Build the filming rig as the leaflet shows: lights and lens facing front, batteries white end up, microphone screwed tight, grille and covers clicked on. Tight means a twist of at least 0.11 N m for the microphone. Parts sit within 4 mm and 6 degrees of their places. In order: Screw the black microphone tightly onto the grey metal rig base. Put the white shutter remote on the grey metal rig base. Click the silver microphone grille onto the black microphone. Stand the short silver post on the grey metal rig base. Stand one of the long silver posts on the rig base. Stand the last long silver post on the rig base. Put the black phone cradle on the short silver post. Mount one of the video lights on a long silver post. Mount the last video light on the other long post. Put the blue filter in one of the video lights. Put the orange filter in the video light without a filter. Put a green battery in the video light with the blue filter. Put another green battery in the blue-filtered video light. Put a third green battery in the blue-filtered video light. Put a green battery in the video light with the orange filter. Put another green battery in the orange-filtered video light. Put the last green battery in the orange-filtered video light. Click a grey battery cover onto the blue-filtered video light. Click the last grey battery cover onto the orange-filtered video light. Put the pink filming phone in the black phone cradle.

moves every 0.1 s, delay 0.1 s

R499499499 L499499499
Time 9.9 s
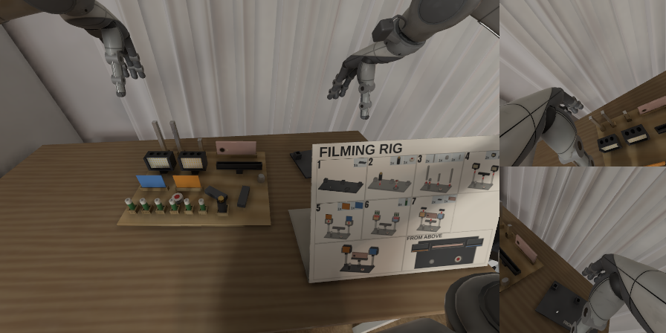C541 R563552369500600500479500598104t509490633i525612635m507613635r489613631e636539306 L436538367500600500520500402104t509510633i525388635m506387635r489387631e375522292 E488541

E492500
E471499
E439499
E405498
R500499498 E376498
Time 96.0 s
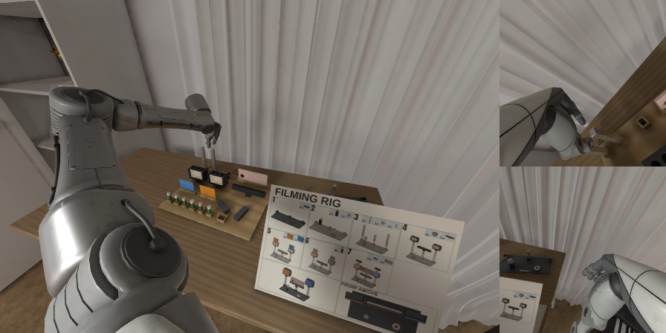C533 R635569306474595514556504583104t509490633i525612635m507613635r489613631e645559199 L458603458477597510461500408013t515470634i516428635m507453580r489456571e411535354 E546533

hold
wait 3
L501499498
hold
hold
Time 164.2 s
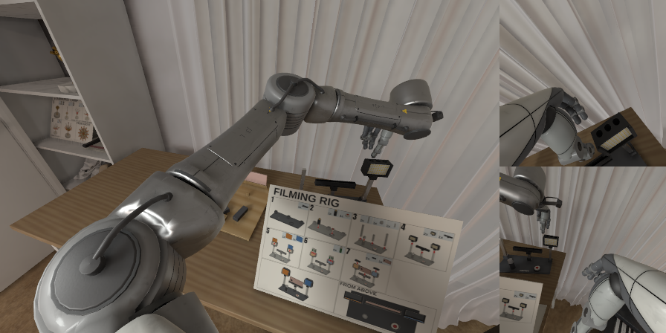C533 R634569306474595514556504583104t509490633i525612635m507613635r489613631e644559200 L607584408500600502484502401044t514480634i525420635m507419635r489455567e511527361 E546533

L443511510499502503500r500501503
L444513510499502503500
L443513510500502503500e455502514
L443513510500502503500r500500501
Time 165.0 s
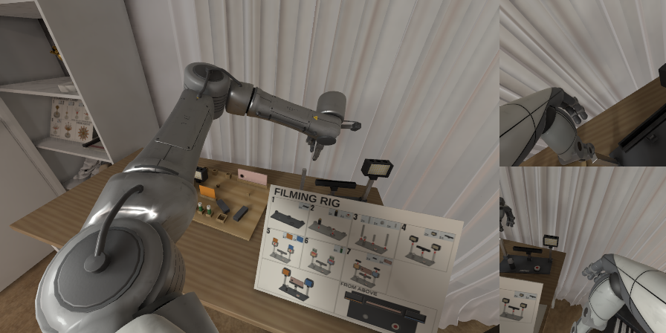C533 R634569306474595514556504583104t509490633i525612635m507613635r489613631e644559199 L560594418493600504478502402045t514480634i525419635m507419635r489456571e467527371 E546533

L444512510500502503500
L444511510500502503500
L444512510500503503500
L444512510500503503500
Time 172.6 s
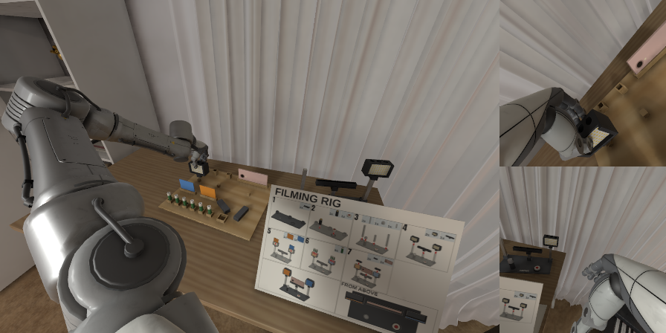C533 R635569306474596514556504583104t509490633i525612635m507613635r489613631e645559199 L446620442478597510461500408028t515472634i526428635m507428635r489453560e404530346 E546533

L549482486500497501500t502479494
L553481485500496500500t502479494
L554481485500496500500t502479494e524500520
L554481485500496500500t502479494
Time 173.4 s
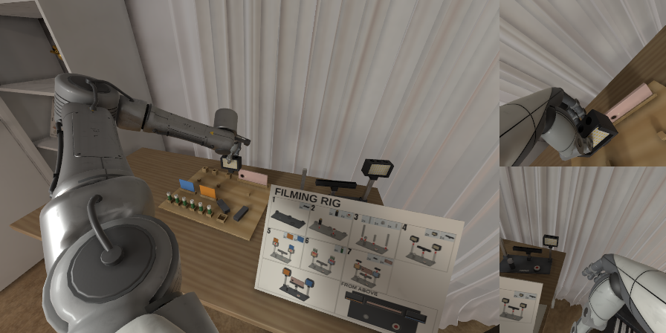C533 R635569306474596514556504583104t509490633i525612635m507613635r489613631e644559199 L488606432477597508471501404027t515472634i526428635m507428635r489453560e420529358 E546533

L554481485500496500500t502479494
L554481485500495500500t502479494e548494521
L554481485500495500500t502479494e551493519
L554480485501496501500t502479494e552493516
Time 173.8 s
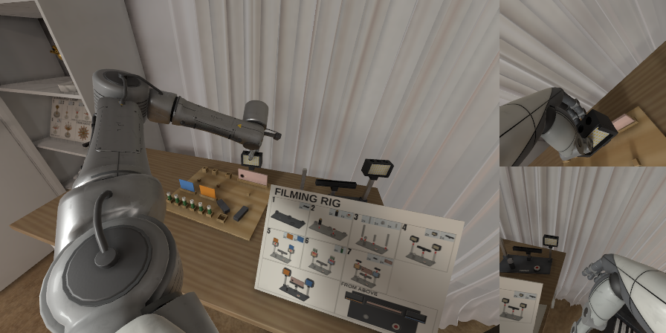C533 R635569306474596514556504583104t509490633i525612635m507613635r489613631e644559199 L511598426476597506478501402027t515472634i526428635m507428635r489453560e437527365 E546533

L554480485501496501500t502479494e553493513
L554480485500496500500t502479494
L554481484500496500500t502479494
L554482484500497500500t502479494
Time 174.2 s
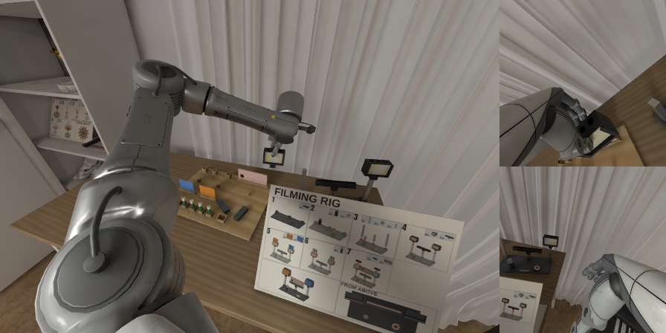C533 R635569306474596514556504583104t509490633i525612635m507613635r489613631e644559199 L533591420476597505484501401028t515472634i526428635m507428635r489453560e457523369 E546533

L553484485501497500500t502479494
L550488486t502479494e555498499
L537500489500499500500t502479494
L523510492t502479494
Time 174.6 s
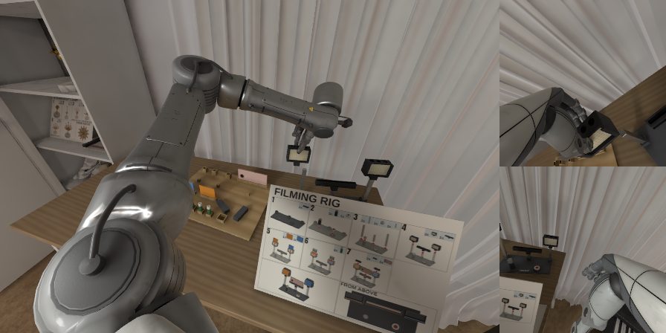C533 R634569306474596514556504583104t509490633i525612635m507613635r489613631e644559199 L554585415475597504488501401027t515472634i526428635m507428635r489453560e476521369 E546533

L509514496t502479494
L502510498t502479494
L499505498t502479494
Lt502479494
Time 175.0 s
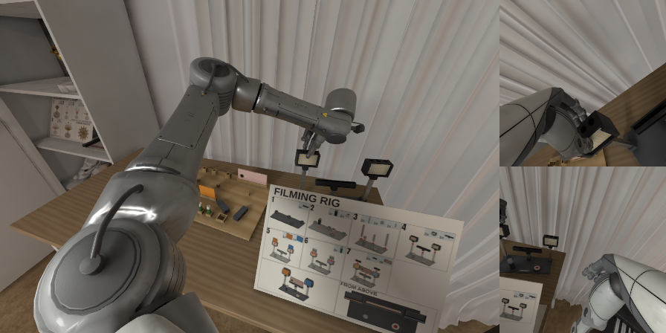C533 R634569306474596514556504583104t509490633i525612635m507613635r489613631e644559199 L558590414475597504488501401027t515472634i526428635m507428635r489453560e479524369 E546533

Lt502479494
Lt502479494
L499500499t502479494
L499498499501499499500t502479494
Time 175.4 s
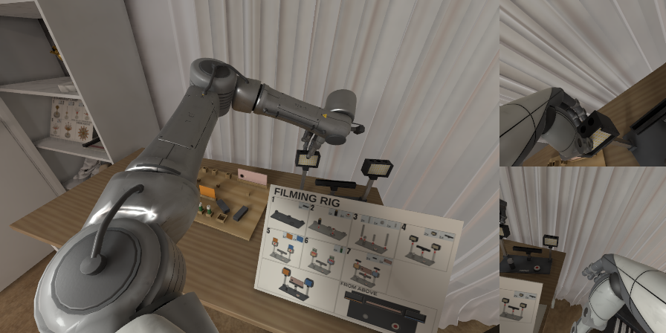C533 R634569306474595514556504583104t509490633i525612635m507613635r489613631e644559200 L558590414475597504488501401027t515472634i526428635m507428635r489453560e479524370 E546533

L499496498501498499500t502479494
L499496498t502479494
Lt502479494
L499501498t502479494
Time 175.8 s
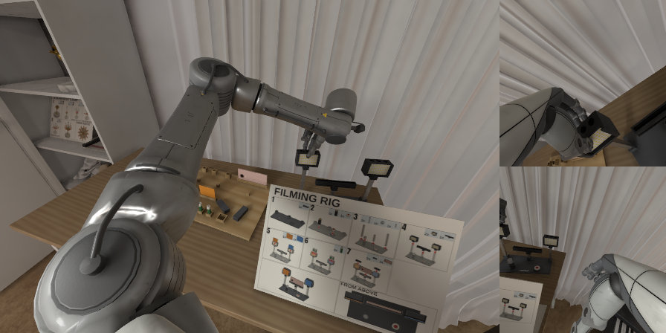C533 R634569306474595514556504583104t509490633i525612635m507613635r489613631e644559199 L558589414476597504490502401027t515472634i526428635m507428635r489453560e479523369 E546533

L500503498t502479494
L500504498t502479494
L500504498t502479494
L499504498t502479494
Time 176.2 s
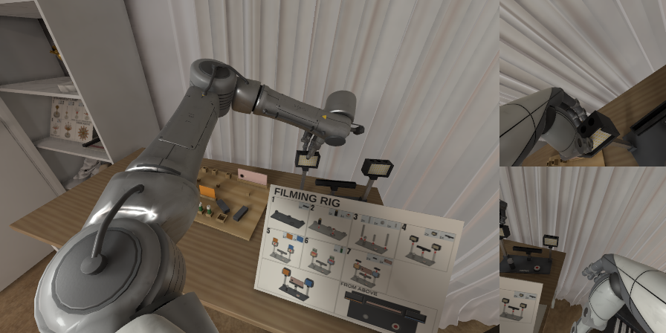C533 R634569306474595514556504583104t509490633i525612635m507613635r489613631e644559199 L558591413476597504490502401027t515472634i526428635m507428635r489453560e479524370 E546533

L499505498500501499500t502479494
L500505498t502479494
L500504498500501500500t502479494
L500504498500502500500t502479494i498511497
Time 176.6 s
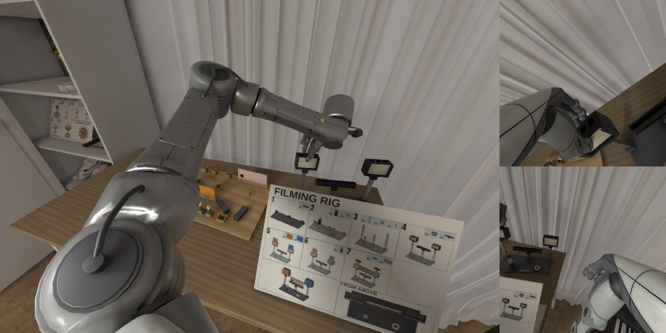C533 R634569306474596514556504583104t509490633i525612635m507613635r489613631e644559199 L558593413477597504489502401027t515472634i526428635m507428635r489453560e479525370 E546533

L500504498t502479494
L499503498t502479494
Lt502479494
Lt502479494
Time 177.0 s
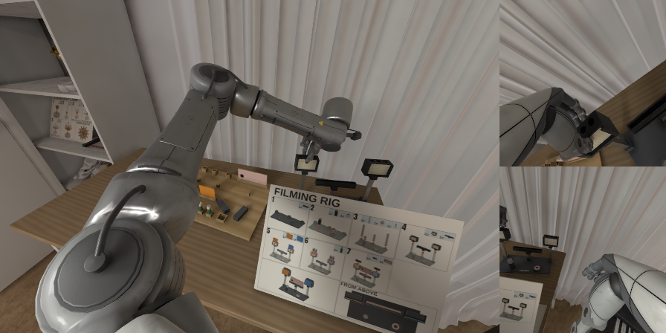C533 R634569306474595514556504583104t509490633i525612635m507613635r489613631e644559199 L558595413477597505487502401027t515472634i525428635m507428635r489453560e478526371 E546533

Lt502479494
Lt502480494i499510497m500511496
Lt501490498i499505499m500505499
L500499498t500501500i499500500m499500500
L500497498i500499500m500499500
L500496498
L499491499t500500499i500499500m500499500
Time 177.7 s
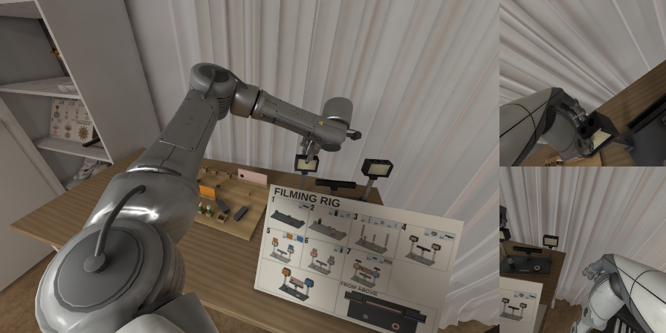C533 R634569306474595514556504583104t509490633i525612635m507613635r489613631e644559199 L558595413477597505487502401031t515474634i525427635m507426636r489453560e478526370 E546533

L498484499t500501500i500498500m500499500e504495498
L488481499500501500500t499505500i500495500m500495500r500501501
L473482499t499504500m500495500r500502505
L458490501500502499500i500497500m500496500r500503507
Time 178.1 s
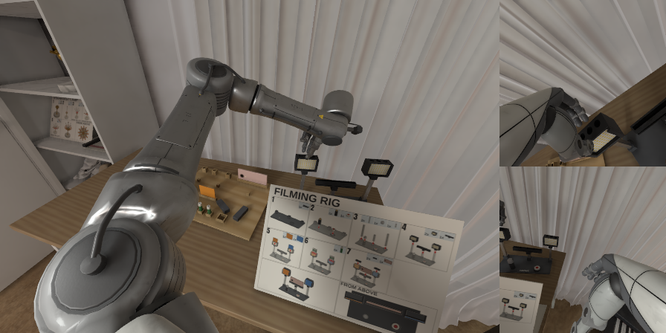C533 R634569306474595514556504583104t509490633i525612635m507613635r489613631e644559199 L555589414477597505486502401038t514477634i525423635m507423636r489454561e472522370 E546533

L449501502499502499500r500502507
L445509503499503499500i500499500r500501505
L444511502499503499500r500500504e452506495
L445510502499503499500e451505491
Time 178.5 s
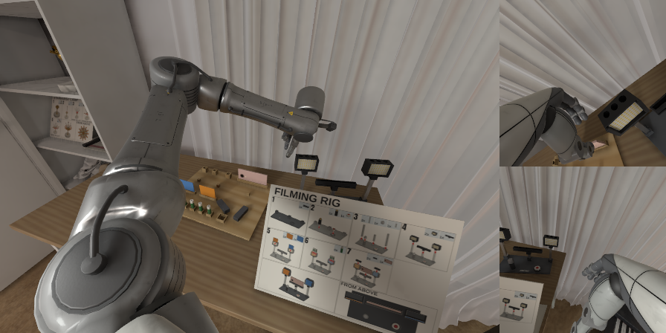C533 R634568306474595514556504583104t509490633i525612635m507613635r489613631e644559199 L534590415479598505483502402041t514478634i525421635m507420636r489457569e450523368 E546533

L445510501499503499500e452505488
L444511502499504499500
L444510502499504499500
L444511502499504499500
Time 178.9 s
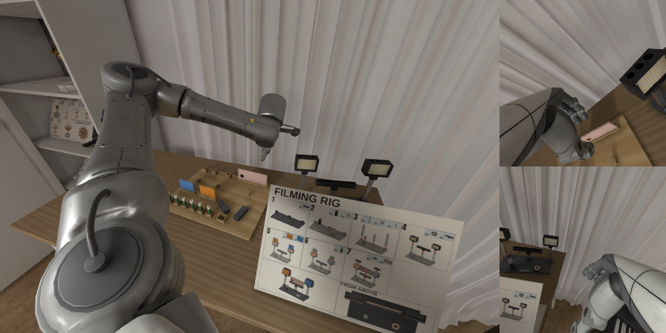C533 R635569306474595514556504583104t509490633i525612635m507613635r489613631e644559199 L511594417481598505477501403041t514478634i525421635m507420636r489456571e427526361 E546533

L445511502499504498500
L445510502499504498500
L445510502499503498500
L445510502499503498500
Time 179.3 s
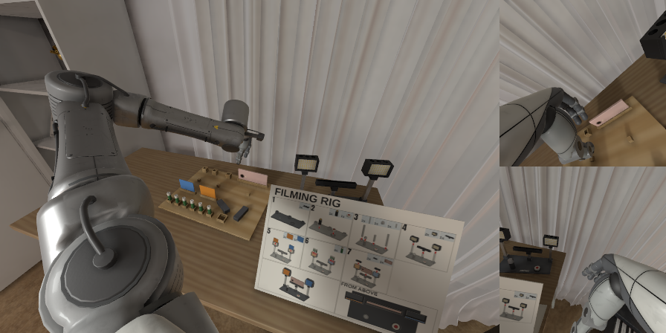C533 R635569306474595514556504583104t509490633i525612635m507613635r489613631e644559199 L489599418483598505472500404041t514478634i525420635m507420636r489456571e408528349 E546533

L444511502499504499500
L444510503500504499500
L445510503500503498500
L445510502499503498500e481503477
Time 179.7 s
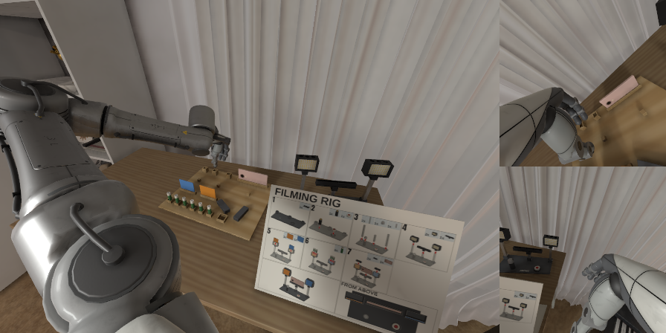C533 R635569306474595514556504583104t509490633i525612635m507613635r489613631e645559199 L466604420486599505466500406041t514478634i525420635m507420636r489456571e396529336 E546533

L445510502499503499500e484505480
L445513502500503499500
L447518502500503499500
L456524501500502499500
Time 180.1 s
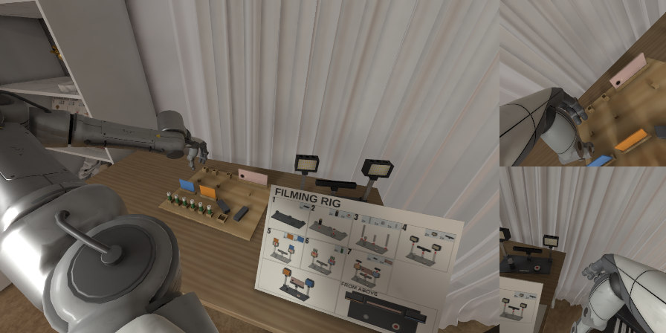C533 R635569306474595514556504583104t509490633i525612635m507613635r489613631e645559199 L443610422488599505462500408041t514478634i525420635m507420636r489456571e388530326 E546533

L469531500
L483531499
L494524499500500500500
L499514498
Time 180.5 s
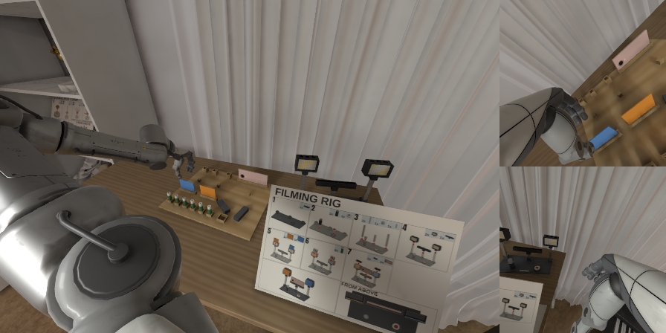C533 R635569306474595514556504583104t509490633i525612635m507613635r489613631e645559199 L432622423489599505461500408042t514478634i525420635m507420636r489456571e389530327 E546533

L500505498
hold
hold
L500500498m500501500
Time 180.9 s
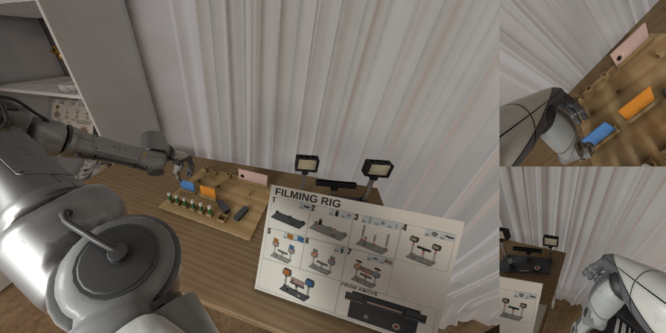C533 R635569306474595514556504583104t509490633i525612635m507613635r489613631e645559199 L432624423489599505461500408042t514478634i525420635m507420636r489456571e389530328 E546533

L501506499t500497500i500503500m500504500
L501512499t501494500i500507500m500508499
L500514499t501491500i500509500m500510499e510501516
L500512498t502490500i500510500m500505500e510499515
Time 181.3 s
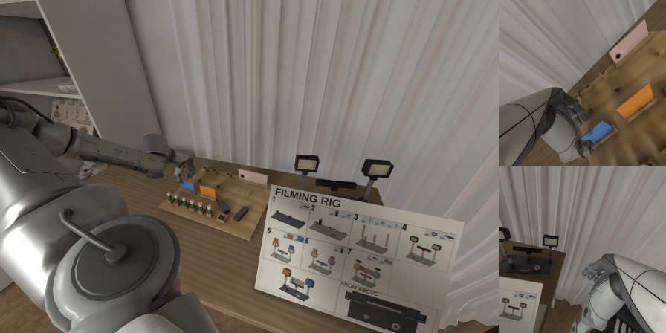C533 R635569306474595514556504583104t509490633i525612635m507613635r489613631e645559199 L432628423489599505461500408032t515474634i525426635m507427635r489456571e390531329 E546533

L500506497t500498500i500505500m500504500
Lt500498500i500503500m500503500
Lt500501500i501500500m500500501
Lt500496499i500503499m500501499r500500499
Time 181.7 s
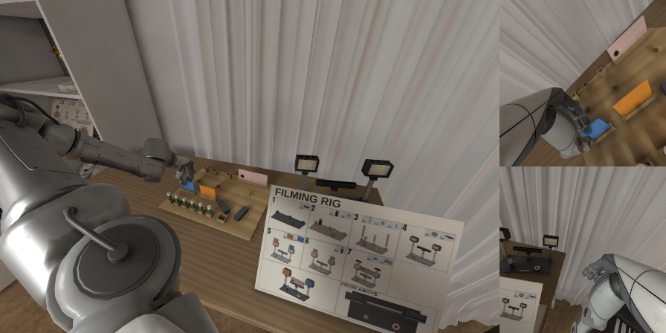C533 R635569306474595514556504583104t509490633i525612635m507613635r489613631e645559199 L432631423489599505461500408019t516467634i526433635m507432635r489456571e391531331 E546533

Lt500500501i500502500m500501500r500501500
Lt500497501i500504500m500505500r500500501
Lt500497501r500500501
Lt501494500i500504500m500505500
Lt501494500i500504500m500505500
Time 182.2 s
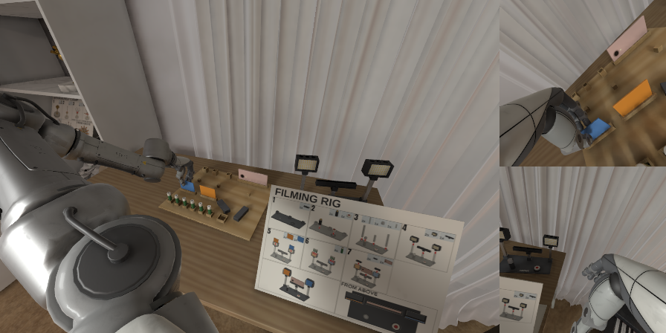C533 R635569306474595514556504583104t509490633i525612635m507613635r489613631e645559199 L432631423489599505461500408010t516464635i526438635m507437635r489457572e391531331 E546533

Lt501494500i500504500m500505500
Lt501495500i500505500m500505500
Lt501495500i500505500m500505500
Lt501495498i499501499m500502499r500500499
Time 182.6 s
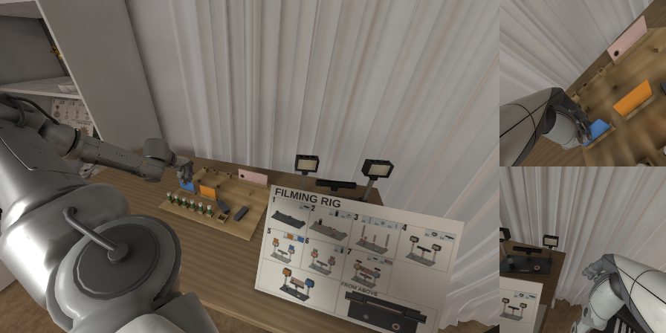C533 R635569306474595514556504583104t509490633i525612635m507613635r489613631e645559199 L432631423489599505461500408001t517459635i526442636m507442636r489457572e391531331 E546533

Lt501488495i498503498m500504497r500500497
Lt502482492i498506496m499507495r500500497
Lt502483494r500500497
Lt501484494i499508497m499508496r500500497
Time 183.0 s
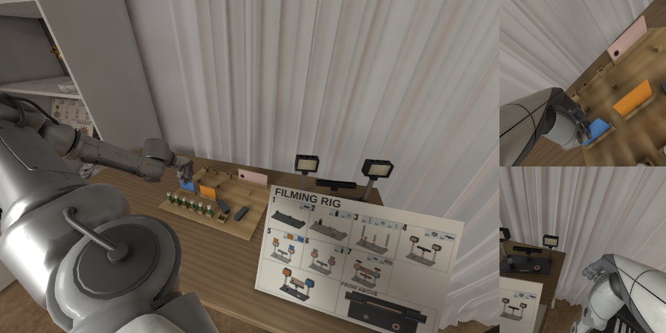C533 R635569306474595514556504583104t509490633i525612635m507613635r489613631e645559199 L432631423489599505461500408000t517456634i525442635m507442635r489457568e391531331 E546533

Lt501485494r500500497
Lt501485494r500500497
Lt501485494r500499497
L500499499t501484494i498507497r500499497
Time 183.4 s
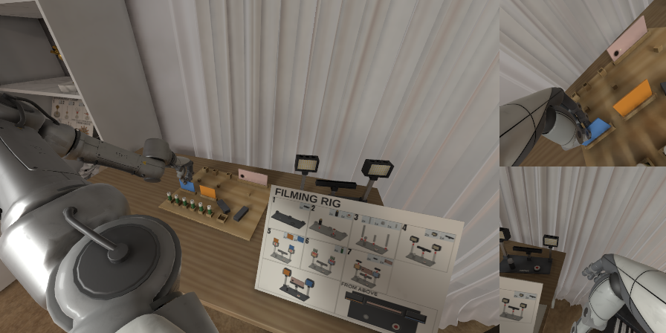C533 R635569306474595514556504583104t509490633i525612635m507613635r489613631e645559199 L432631423489599505461500408000t517457634i526442635m507442635r489456565e391531331 E546533

Lt501484494r500499497
Lt501484494
Lt501484494r500499498
Lt501484494
Lt501484494r500498499
Lt501484494
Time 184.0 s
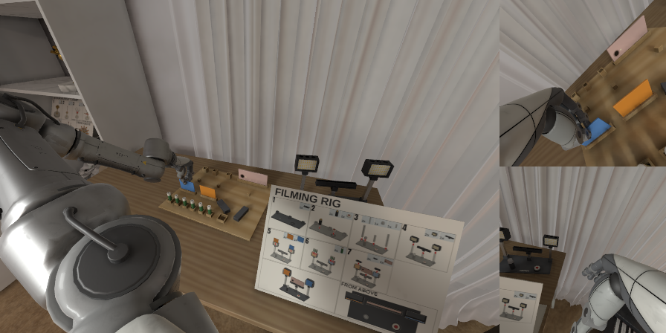C533 R635569306474595514556504583104t509490633i525612635m507613635r489613631e645559199 L432631423489599505461500408000t517457634i526442635m507442635r489453560e391531331 E546533

Lt501484494
Lt501485494
Lt500485494e507497509
L499498498t500485494
L500492498t500484494
L500485499t500484494
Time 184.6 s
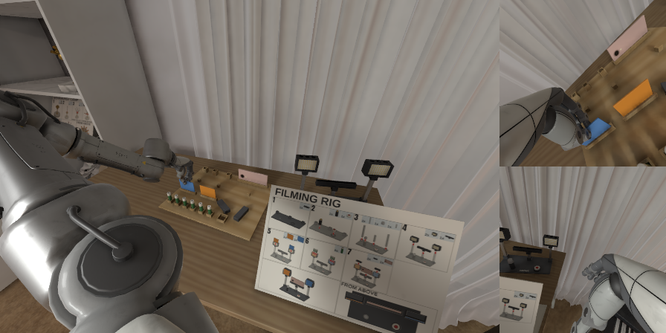C533 R635569306474595514556504583104t509490633i525612635m507613635r489613631e645559199 L432631423489599505461500408000t517457634i526442635m507442635r489453560e392530331 E546533

L500481498t500484494
L500482498t500485494
L501488498t500485494
Lt500485494
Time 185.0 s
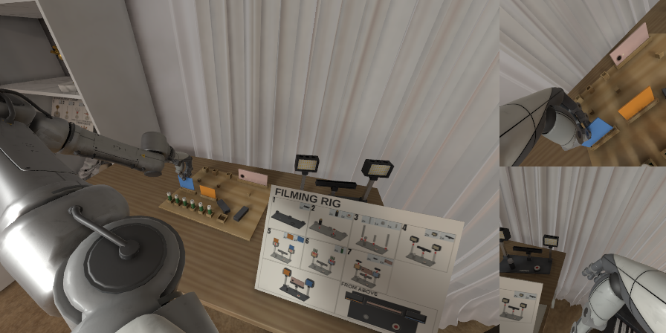C533 R635569306474595514556504583104t509490633i525612635m507613635r489613631e645559199 L432623423489599505461500408000t517457634i526442635m507443635r489453560e391527328 E546533

Lt500485494
Lt500485494
L500497499t500485495
L500490499t500485495
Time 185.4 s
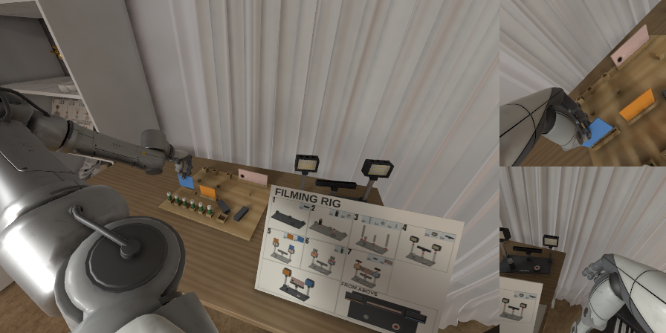C533 R635569306474595514556504583104t509490633i525612635m507613635r489613631e645559199 L432623423489599505461500408000t517457634i526442635m507443635r489453560e391527328 E546533

L500481498t500484495
L499467498t500484494
L500456498t500485494
L503448498t500485494
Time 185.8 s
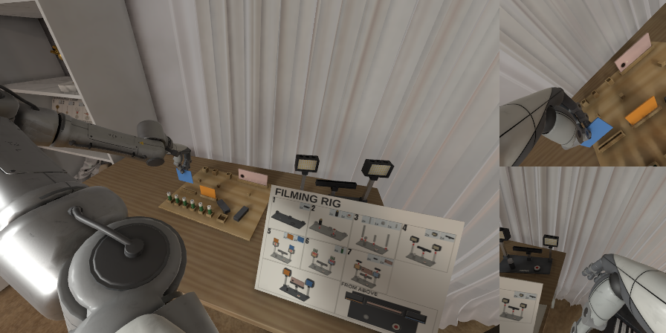C533 R635569306474596514556504583104t509490633i525612635m507613635r489613631e645559199 L432611423489599505461500408000t517457634i526442635m507443635r489453560e389523323 E546533

L508444497t500485494
L518446496t499485494e500500500
L530452495499499500500t499485494
L543463494499498499500t499485494
